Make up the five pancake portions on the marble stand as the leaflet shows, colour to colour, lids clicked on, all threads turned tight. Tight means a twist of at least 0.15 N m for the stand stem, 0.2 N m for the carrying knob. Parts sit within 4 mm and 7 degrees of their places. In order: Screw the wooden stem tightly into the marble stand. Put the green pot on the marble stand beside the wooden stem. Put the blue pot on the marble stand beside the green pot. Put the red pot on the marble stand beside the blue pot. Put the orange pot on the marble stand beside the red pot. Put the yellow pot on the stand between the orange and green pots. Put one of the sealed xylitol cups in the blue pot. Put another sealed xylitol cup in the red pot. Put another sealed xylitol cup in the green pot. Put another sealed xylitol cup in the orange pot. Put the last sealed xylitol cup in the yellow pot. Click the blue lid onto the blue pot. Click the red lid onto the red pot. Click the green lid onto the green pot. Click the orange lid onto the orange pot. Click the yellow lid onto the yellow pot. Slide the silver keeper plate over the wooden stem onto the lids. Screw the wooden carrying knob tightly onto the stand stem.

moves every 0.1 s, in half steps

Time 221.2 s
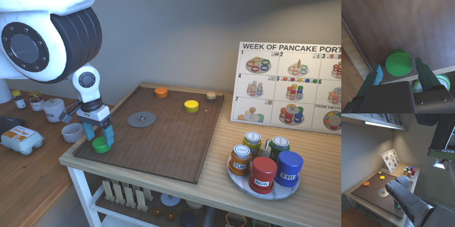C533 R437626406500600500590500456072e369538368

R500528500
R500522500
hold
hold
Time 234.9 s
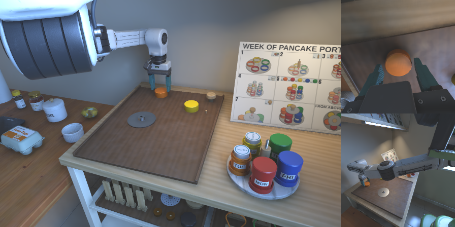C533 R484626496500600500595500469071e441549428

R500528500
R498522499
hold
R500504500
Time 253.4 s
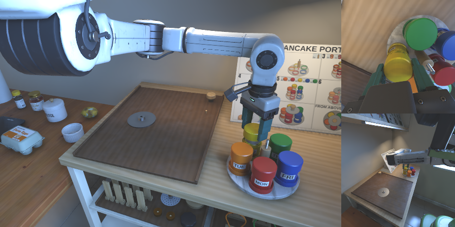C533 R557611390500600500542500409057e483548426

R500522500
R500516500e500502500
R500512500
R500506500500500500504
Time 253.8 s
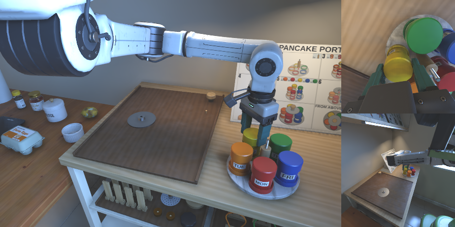C533 R557615391500600500542500409058e483549426

hold
hold
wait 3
R500500500500500500490
hold
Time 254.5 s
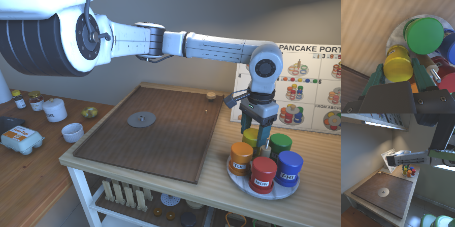C533 R557616391500600500542500409058e483549426

R500502500
R500506500
R498510499
R498514499
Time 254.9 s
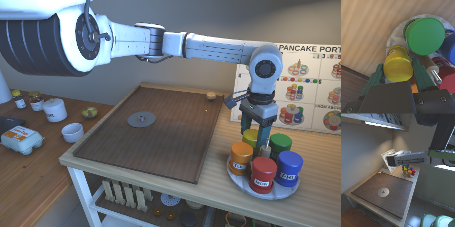C533 R557616391500600500542500409058e483550426

R498518499
R500520500
R500522500
hold
R500518500
R500510500
R498502499
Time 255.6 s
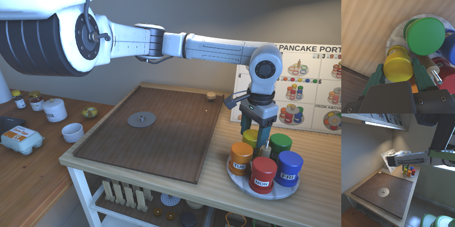C533 R557617391500600500542500409058e483550426

R498494499
R500492500
R500492500
hold
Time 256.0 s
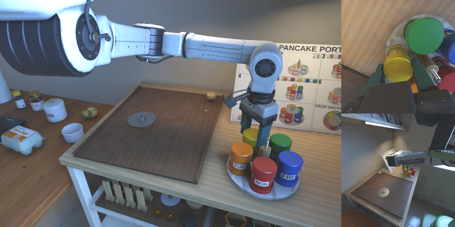C533 R557616391500600500542500409058e483550426

hold
hold
R500502500
R500504500
R501506498
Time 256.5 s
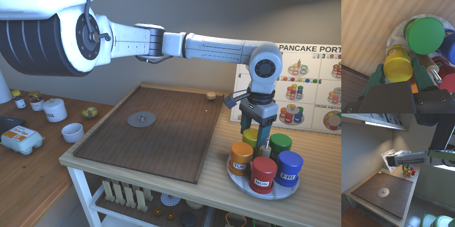C533 R557616391500600500542500409058e483550426

R501504498
R500502500
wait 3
R500500500500500500510
R500500500500500500508
hold
hold
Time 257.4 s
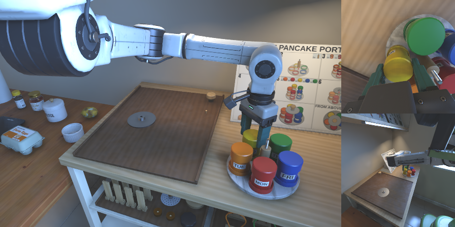C533 R557616391500600500542500409058e482550426

hold
hold
R498494499
R498486499
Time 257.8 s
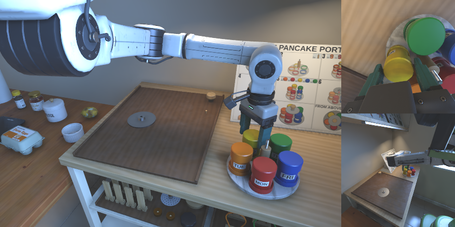C533 R557616391500600500542500409066e482550426

R500472500
R497460501e500474507
R486462508
R468478518
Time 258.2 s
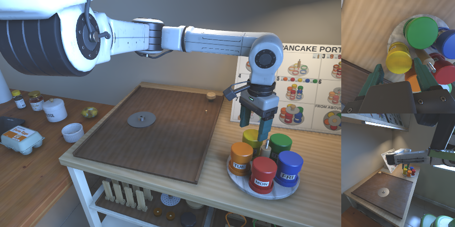C533 R556610391500600500542500409066e481546427

R448492532
R427498544500498500500e418494516
R414498553e399488516
R408498556
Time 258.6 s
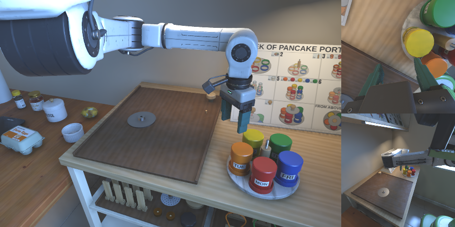C533 R544608398500600500543500410066e465545430

R406500555
R405500557
R405500557e392486489
R405500557e395480484
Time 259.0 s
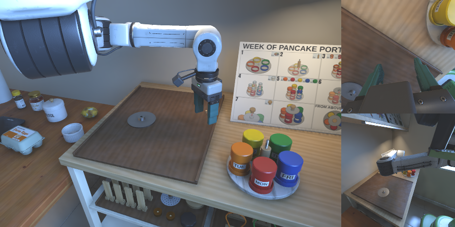C533 R524608411501600500543500410066e441543430

R406500555e400484477
R408498556e403484472
R406502555e408486466
R405506557e412488461
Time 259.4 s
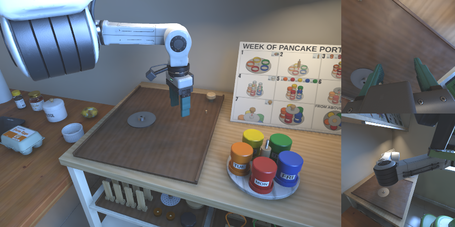C533 R502609424500600500543500410066e419540424

R408518556500498500500e418496458
R410534556e430502458
R414548553
R416554550
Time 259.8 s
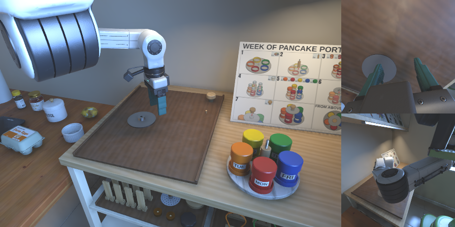C533 R482615436501600500543499410066e404540415

R424552545
R433542541
R449528530
R471512517
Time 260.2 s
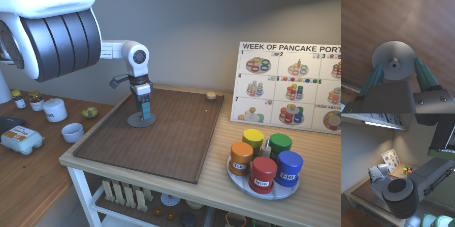C533 R468624445501600499543499410066e397544408

R486502508
hold
hold
hold
hold
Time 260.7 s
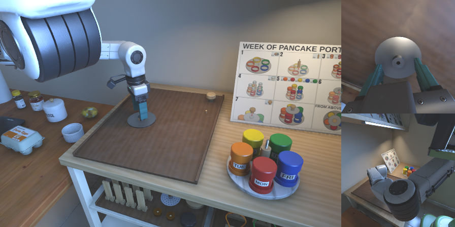C533 R466625446500600500544500410066e396544407

hold
hold
R503498499
hold
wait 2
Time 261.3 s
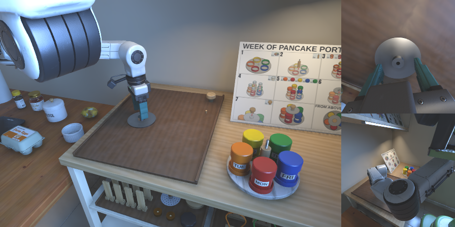C533 R467625446500600500543500410066e396544407

R500510500500500500478
R500522500
R501528498e505506503
R501524498e505506503
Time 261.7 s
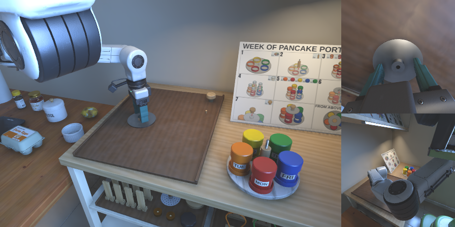C533 R467628446500600500543500410063e397546408

R498514499
hold
R500500500
hold
hold
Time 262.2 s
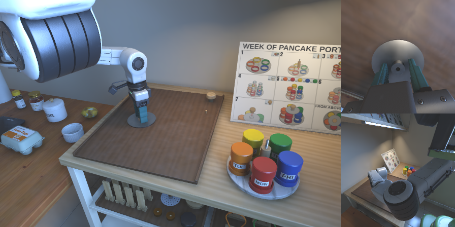C533 R467630445500600500543500410044e397547408

hold
R500500500502500501460
R500500500502500501460
R500500500500500500460
hold
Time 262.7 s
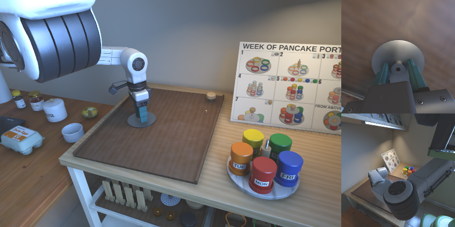C533 R467630446500600500543500410035e397546408

R500498500500498500465
hold
R501498498500500500500
hold
R500496500
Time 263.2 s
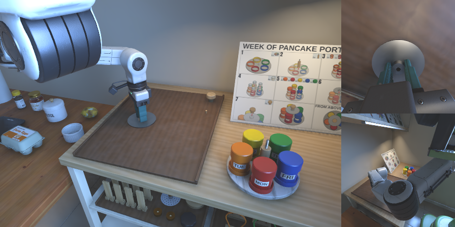C533 R467630445500600500544500410027e397547408

R500488500
R505470496
R513446489
R527428479
